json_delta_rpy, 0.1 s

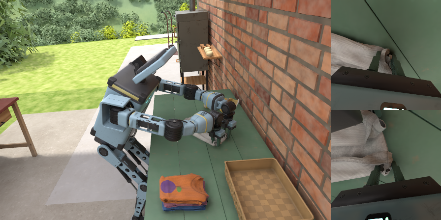R 596 -27 796, 0 12 -99, 82 -57 -7, 33. L 656 75 795, -4 -1 -100, 82 -57 -3, 29. Base. Camera 707 -1350 1717, -28 85 -45, 96 26 -9

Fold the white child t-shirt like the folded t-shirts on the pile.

{"right": {"position": {"x": -0.5, "y": 0.3, "z": -0.3}, "rotation": {"roll": 0.2, "pitch": -0.2, "yaw": 0.0}, "grip": 0.21}, "left": {"rotation": {"roll": 0.2, "pitch": 0.2, "yaw": -0.1}, "grip": 0.24}}
